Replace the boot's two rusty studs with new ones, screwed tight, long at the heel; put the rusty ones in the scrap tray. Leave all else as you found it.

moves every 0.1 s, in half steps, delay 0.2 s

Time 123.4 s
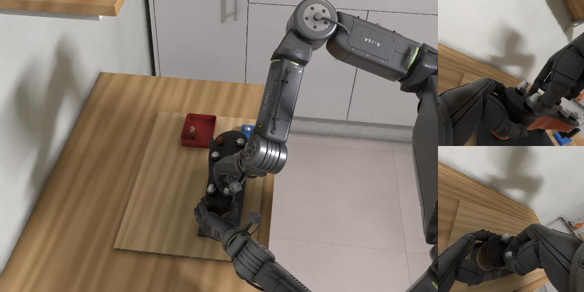C542 R502740473499600500430499572003t504528603i515550605m505538552r491535547l482535542e546655513 L498751472513526596599500487059t513496605i517423606m503424606r489426602l477427592e573749380

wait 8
Rt515518494i501483493
Rt504504499i500496499
Rt500499500i500501500
Rt500499500i500502500
Rt501499500i500502500
Rt501498500i500502500
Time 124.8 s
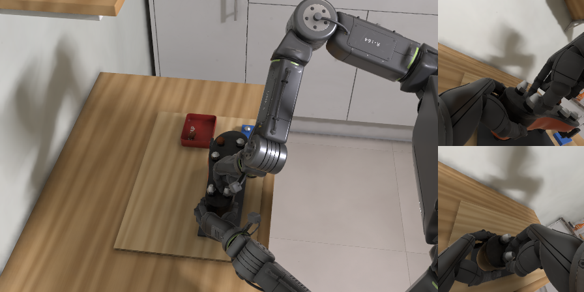C542 R502740473499600500430499572006t503526603i515552606m505538552r491535547l482535542e546655513 L498751472513526596599500487059t513496605i517423606m503424606r489426602l477427592e573749380

Rt504493500i500506500m500499502r500500501l500499501
Rt506493501i498508500m500499506r500499505l500498504
Rt507496501i498505500m500498506r500499504l500499503
Rt505499501i498501500m500499506
R502494500m500500504r500500502l501500504
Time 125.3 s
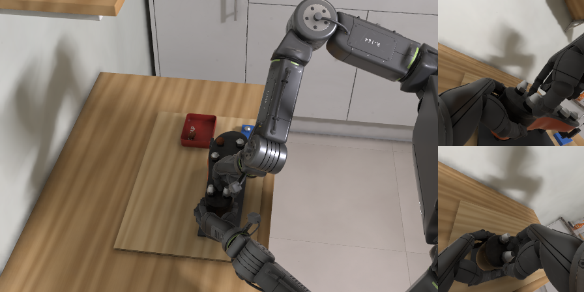C542 R502740473499600500430499572016t509519604i514560606m505536557r492534550l482533545e546655513 L498751472513526596599500487059t513496605i517423606m503424606r489426602l477427592e573749380

R504478502500500498500t502500500m500501503
R504460506500502498500e512474506
R503448520500506500500t501500500r500500502e520454505
R499448534500514500500m500500501l500500501e522454509
R498462550500526500500r500500502e518466511
